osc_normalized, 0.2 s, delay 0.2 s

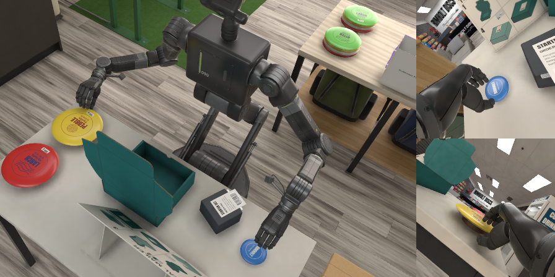R 342 -455 39, 72 27 -64, 60 22 76, 40, tips 15 19 125, 21 74 125, 4 74 125, -12 75 122, -27 77 109. L 437 476 77, 14 -1 -99, -99 8 -14, 45, tips 15 -17 124, 21 -77 126, 4 -77 125, -12 -77 122, -28 -79 109. Base. Camera 1132 542 1378, -56 -28 -78, -55 83 10

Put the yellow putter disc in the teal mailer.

[0.081, 0.028, 0.010, 0.000, 0.000, 0.000, 0.16, 0.000, 0.000, 0.000, 0.000, 0.000, 0.000, 0.000, 0.000, 0.000, 0.000, 0.000, 0.000, 0.000, 0.000, 0.000, 0.000, 0.000, 0.000, 0.000, 0.000, 0.000, 0.07, 0.000, 0.000, 0.000, 0.000, 0.000, 0.000, 0.000, 0.000, 0.000, 0.000, 0.000, 0.000, 0.000, 0.000, 0.000, 0.000, 0.000, 0.000]
